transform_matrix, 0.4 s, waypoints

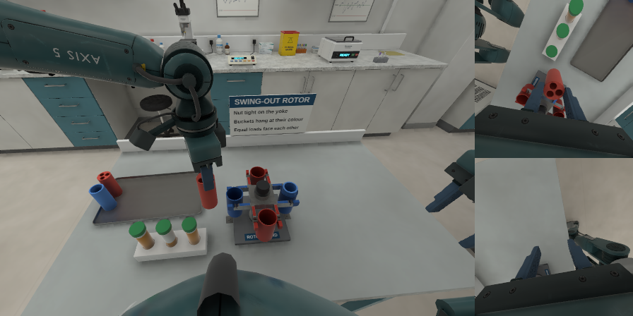R 240 -384 233, 0 0 -100, -100 -1 0, 53. L 371 44 239, 0 0 -100, 95 32 0, 38. Base. Camera 113 -6 521, 74 -5 -67, -7 -100 0
right matrix: 0.006 -1.000 -0.001 0.240 -1.000 -0.006 0.001 -0.384 -0.001 0.001 -1.000 0.233; gripper: 0.053
left matrix: -0.319 0.948 -0.002 0.371 0.948 0.319 0.004 0.044 0.004 0.000 -1.000 0.239; gripper: 0.038
base: 0.000 0.000 0.000

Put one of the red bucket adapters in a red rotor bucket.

right matrix: 0.006 -1.000 0.000 0.240 -1.000 -0.006 0.002 -0.384 -0.002 0.000 -1.000 0.233
left matrix: -0.619 0.785 0.006 0.328 0.785 0.619 -0.002 -0.094 -0.005 0.004 -1.000 0.239; gripper: 0.031
